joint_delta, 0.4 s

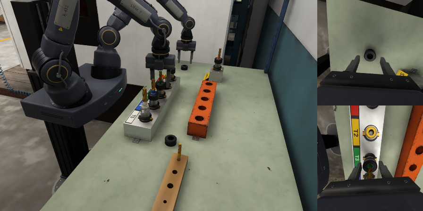R joints -54 39 -27 102 -1 52 -67, 402 1 972, 1 0 -100, 99 14 1, 51. L joints 30 27 -7 94 -18 48 73, 405 478 902, 0 0 -100, 99 14 0, 61. Torso joints 529. Base. Camera 648 -771 1369, -26 81 -53, 95 32 1

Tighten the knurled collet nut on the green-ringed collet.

R606477647499387512040500 L500499500500500501500500 B500500500
